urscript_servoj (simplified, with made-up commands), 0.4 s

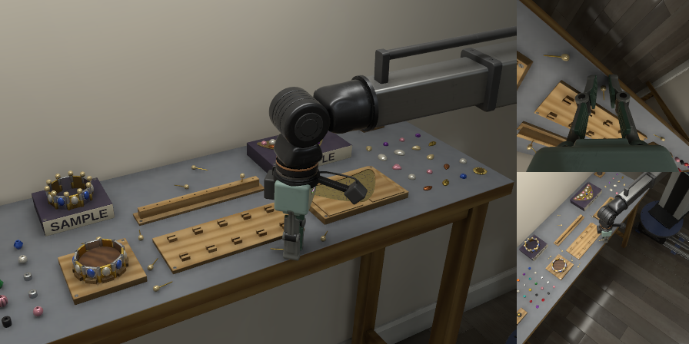R joints -3 87 171 173 0 -86 35, 852 44 875, 0 0 -100, 53 85 0, 17. Torso joints 662. Base. Camera 1119 754 1447, -24 -83 -50, -96 28 0
servoj([-0.0554, 1.5102, 0.171, 0.173, -0.0040, -1.5092, 0.6110])
rq_move(209)
set_torso([0.662])
set_base([0.000, 0.000, 0.0000])

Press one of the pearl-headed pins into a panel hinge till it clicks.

servoj([-0.0554, 1.5088, 0.171, 0.173, -0.0040, -1.5071, 0.6111])
rq_move(254)
set_base([0.000, 0.000, 0.0006])
